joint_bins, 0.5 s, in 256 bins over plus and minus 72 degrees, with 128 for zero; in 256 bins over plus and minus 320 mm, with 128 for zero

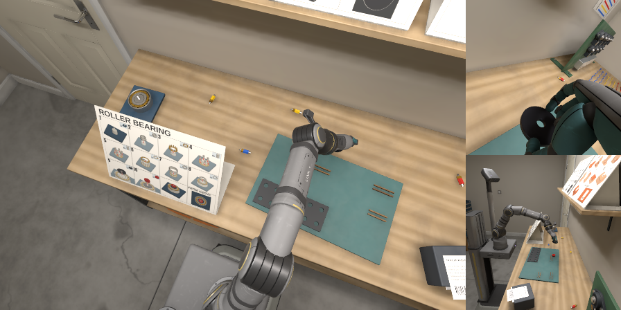R joints 25 24 25 84 -52 54 95, 588 -138 1064, 25 3 -97, 33 -94 5, 27, tips 13 12 91, 13 67 91, 5 37 53. Torso joints 544. Base. Camera 174 -17 1871, 32 18 -93, 36 -93 -5

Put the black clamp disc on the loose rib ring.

122 130 128 124 128 134 131 38 128 128 128 128 128 128 128 128 128 128 128 128 128
